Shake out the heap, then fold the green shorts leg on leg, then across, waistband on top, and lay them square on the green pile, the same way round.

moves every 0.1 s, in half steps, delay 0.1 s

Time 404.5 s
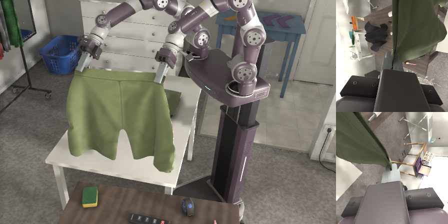C536 R413675560464564433466424445003e492618630 L495675542468570436531572562007e571596575

hold
hold
hold
hold
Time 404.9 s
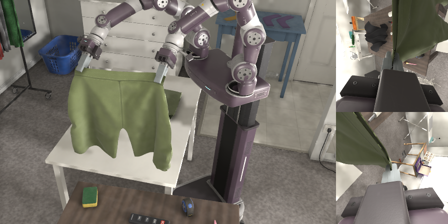C536 R413675560464564433466424445003e492618630 L495675542468570436531572562007e571596575

hold
hold
hold
hold
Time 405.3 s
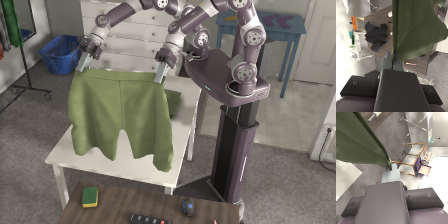C536 R413675560464564433466424445003e492618630 L495675542468570436531572562007e571596575

hold
hold
hold
hold
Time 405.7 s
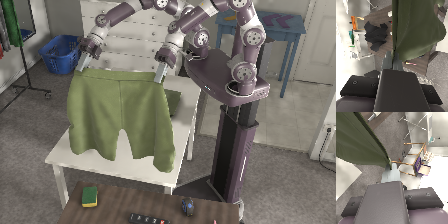C536 R413675560464564433466424445003e492618630 L495675542468570436531572562007e571596575

hold
hold
hold
hold
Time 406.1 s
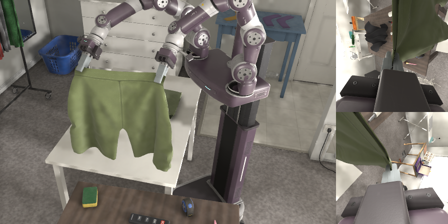C536 R413675560464564433466424445003e492618630 L495675542468570436531572562007e571596575

hold
hold
hold
hold
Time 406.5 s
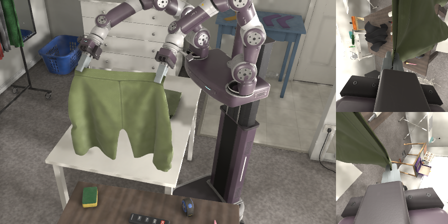C536 R413675560464564433466424445003e492618630 L495675542468570436531572562007e571596575

hold
R508506492 L506506492
R509514484500502500500 L507516483
R510528476 L507530475500498500500
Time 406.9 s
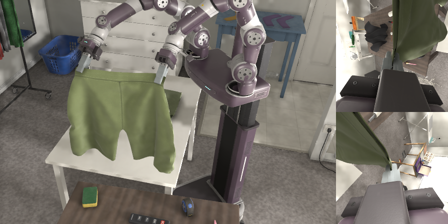C536 R413676559464565433465424445003e492618630 L495676541468570436531572562007e571596575

R507538473500502500500 L504542471
R504548476501504498500 L501550477501498503500
R501554487504506495500 L501552487502498501500
R503554499508508492500 L504554502503496499500
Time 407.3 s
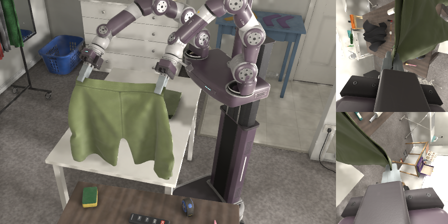C536 R414685553463566434463425446003e491622626 L495686535469570436530571563007e566598574

R505552513508508491500 L505554513505496498500
R509550525508506491500 L509550525505496498500
R510546537510504491500 L511544535
R512540542512504492500 L512540542503498499500
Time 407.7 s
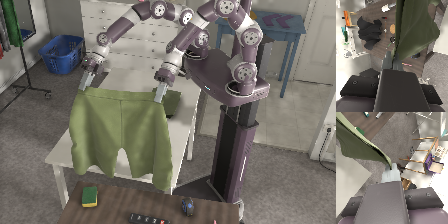C536 R415697556465572440455431443003e489625624 L496697538472572437529569566007e559602574

R513536545510504491500 L512540544504498500500
R513536545510504491500 L511538546504498500500
R513538547509504493500 L513536547503498499500
R512538544509504493500 L513536545503496499500
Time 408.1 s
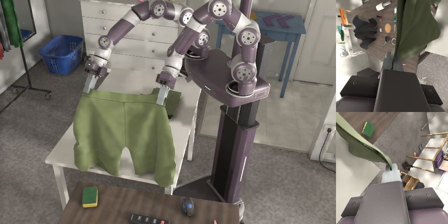C536 R417705565468578447450438440003e488625626 L498706548474574438529568568007e554606578

R512538544508504492500 L512538542
R512538542507504494500 L512540542504498500500
R512540542507504494500 L512540542504498500500
R512538542507504494500 L512540542
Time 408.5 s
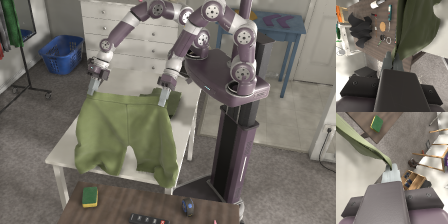C536 R419714574470582452446443438003e487626629 L500714557475575438527566570007e549610583

R512540542507504494500 L512540542503498499500
R512538542507504494500 L511538541
R512540542507504494500 L512540542503498499500
R512538542506504496500 L513540540
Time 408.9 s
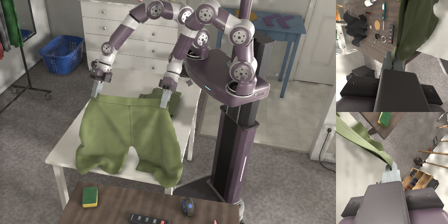C536 R420723583472585456442449437003e486628631 L502723565477576439527566571007e544616590

R513540540506504496500 L511540540504500500500
R513540540507504494500 L513540540
R513540540507504494500 L512540542
R513540540506504496500 L512540542503500499500
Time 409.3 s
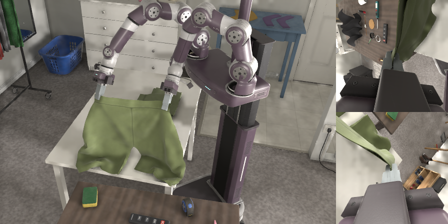C536 R422731592474588461438454437003e484631633 L504732574478577440527564572007e541622597

R512538542506504496500 L513540540
R512538542506504496500 L511540540504500500500
R511538540504504495500 L511540540
R513540540504504495500 L513540540504500500500
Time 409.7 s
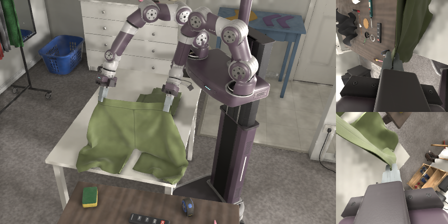C536 R424740601476590465435458437003e482634636 L506740583478578441527563573007e539629604

R512538538503504497500 L511538540
R510532533503504497500 L510532533
R509522524 L508522523
R508510512503502499500 L506512511
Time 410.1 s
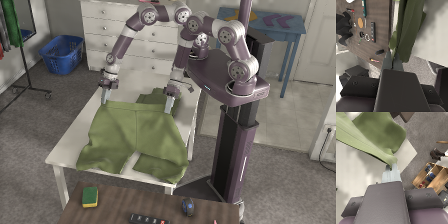C536 R426748608477592467433461437003e480639639 L507748590478578441527562573007e538637611

hold
R503498497
hold
hold
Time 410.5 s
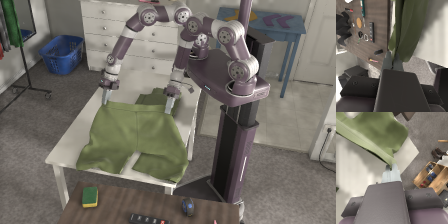C536 R426749609477592468432462437003e480640639 L507749591478578442527562574007e538638612

hold
hold
L503496497
hold
L505498498
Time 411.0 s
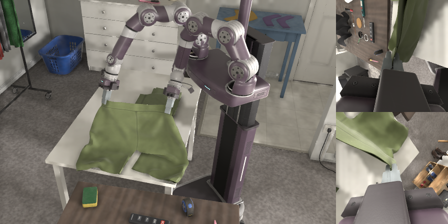C536 R426749609477592468432462437003e480640639 L507749591478578442527562574007e538638612

hold
hold
L503498499
hold
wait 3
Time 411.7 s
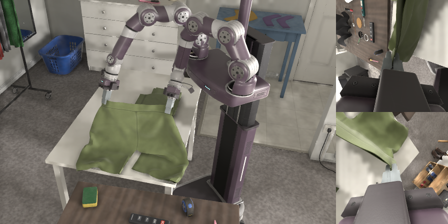C536 R426749609477592468432462437003e480640639 L508749591478578442527562574007e538638612

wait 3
R503496499 L503498497
R502496496 L502498496 B499499500
R501498494 L501498494 B498498500
R501498494 L501498492 B497497501
R501496492 L501498492 B496496501
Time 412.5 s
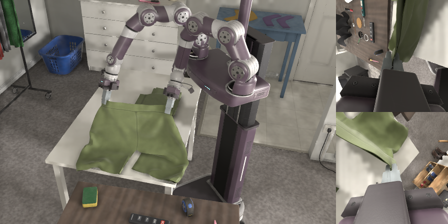C536 R426749609478592468432462437003e480640639 L507749591478578442527562574007e538638612

R500496489 L500498489500502500500 B496495501
R500498489 L499498487 B495494501
R499498487 L496498483 B495494501
R498498484500502500500 L496498483 B494493501
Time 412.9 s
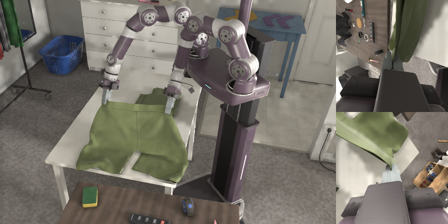C536 R426749609478592468432462437003e480640640 L508749591478579442528562574007e538638613

R497496481 L497498481 B493493502
R497498481 L498498480 B492492502
R497496481 L496498479 B492491502
R496496479 L495498476 B492490502
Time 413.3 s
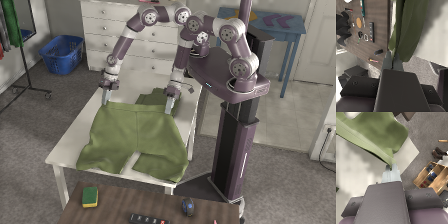C536 R426749609478592468432462437003e480641642 L508749591479579442527562574007e538637614

R494498478 L493498475500502500500 B491490502
R494498478500502500500 L493498475 B490490502
R496496474 L496498474 B490489502
R498496475 L497496472 B490489502
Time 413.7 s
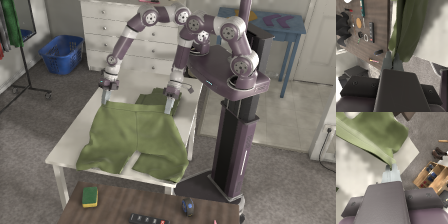C536 R426749609478592468432462437003e481642644 L507749591479579442528561574007e538637615

R496496474 L495496472 B489488503
R494498473499502502500 L493498471499502502500 B489488503
R494498473 L494498469 B489487503
R492496473 L492498468 B489487502
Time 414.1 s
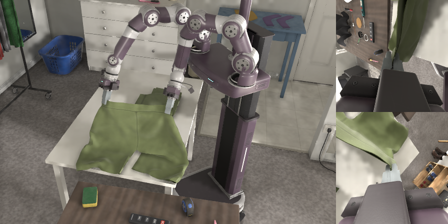C536 R426749609477592468432462437003e482643646 L508749591478579442527562574007e539637617

R493496471 L492498468500502500500 B488487502
R493496471500502500500 L492498468 B488487503
R495498472 L494498469 B488487503
R495496472 L494498469 B488487503
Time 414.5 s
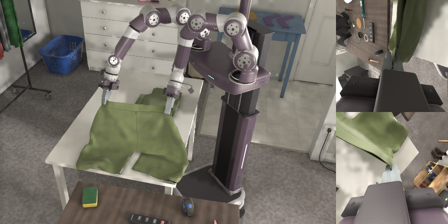C536 R426749609477592468432462437003e483646649 L507749591479579442528561574007e539637618

R493496471 L492498468 B488487503
R493498471500502500500 L493496466 B488487503
R493498471 L492496468499502502500 B488487502
R494496473 L494498469 B488487502
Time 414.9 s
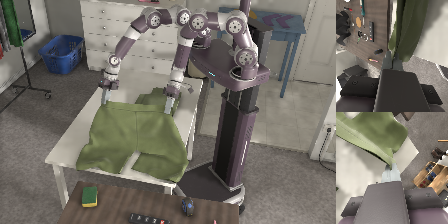C536 R426749609478592469432462437003e484649653 L507749590479579443527561574007e540637620

R494496473 L496498470 B489487503
R494496473 L493498471 B489488503
R494498473500502500500 L492498473500502500500 B489488502
R496498474 L493498471 B489488502
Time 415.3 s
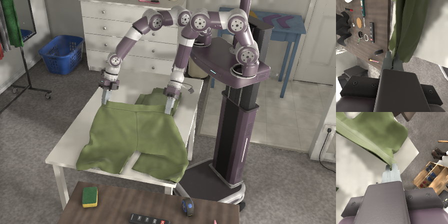C536 R426749609478592469432462437003e486652656 L508749591479579442527561574007e541637622

R495496476 L495496472 B490488503
R494496478497502501500 L495496476 B490489503
R496498479 L495498476 B490490502
R496496479 L495498476498502499500 B491491502
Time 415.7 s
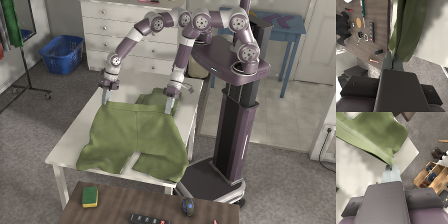C536 R426749609477592468432462438003e487656659 L508749591479579443527561574007e542637624

R497496481 L497498477 B492491502
R497498481 L496498479 B492491502
R496498483 L495498481 B493492501
R497496486500502500500 L496496485 B494493501
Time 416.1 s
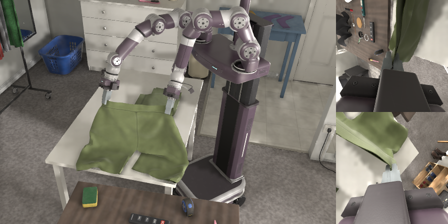C536 R426749609477592468432461437003e488660662 L508749590479579442528561574007e543638625

R499496487 L497498486 B494493501
R499498487 L499498487 B494494502
R498496488 L500498489 B495495501
R501498492 L500498489 B496496501
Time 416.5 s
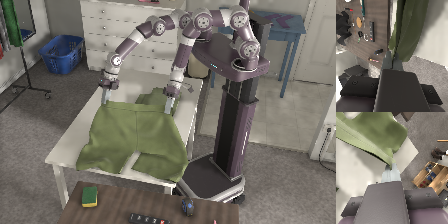C536 R426749609477592468432462437003e489663664 L508749591479579442527561574007e544638627

R501496494 L500498489 B497496501
R502500496 L499498493499502502500 B498497501
R502498496 B498498500
L503498499
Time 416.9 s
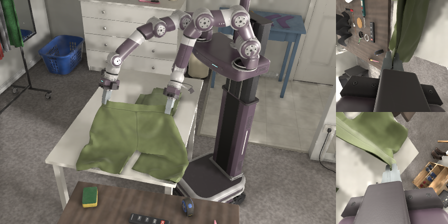C536 R426749609477592468432462437003e490666665 L508749591478579442528562574007e544638627

hold
hold
hold
hold
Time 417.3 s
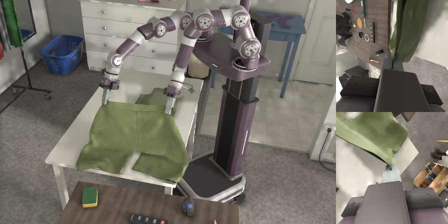C536 R426749609477592468432461437003e490666666 L508749591478579442527562574007e545638627

hold
hold
hold
R504496502
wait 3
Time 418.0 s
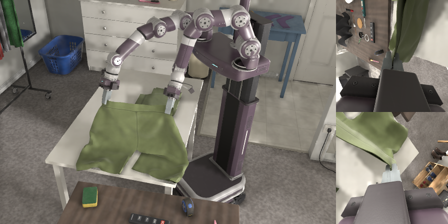C536 R426749609477592468432462437003e490666665 L508749591478579442527562574007e545638627

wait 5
R504506511 L502506510
R504516521 L504516521503500499500
R506526533 L506528533505498498500
R507532540 L507536540505498498500
R507538544503500499500 L507538544505498498500
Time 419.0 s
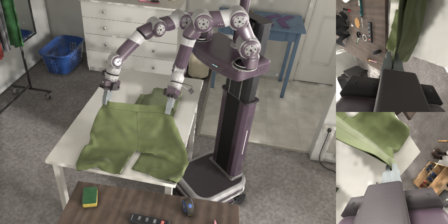C536 R427752612477592468432461437003e489665667 L508753594479580443527560575007e543641629

R509538545 L509538545505498498500
R512538544 L510538543507498499500
R512538542502498501500 L511540541507498499500
R512538542 L512540542507498499500
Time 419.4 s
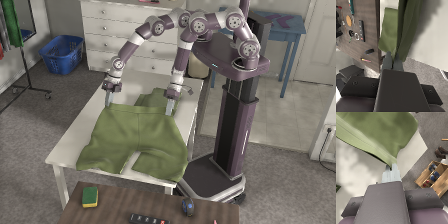C536 R428761622478592469432462437003e488665670 L509761603482582446527557577007e541647635

R512538542 L512540542507500499500
R512538544501500498500 L512538544507500499500
R512538542503498499500 L512538542505498498500
R512540542503498499500 L512540542507498499500
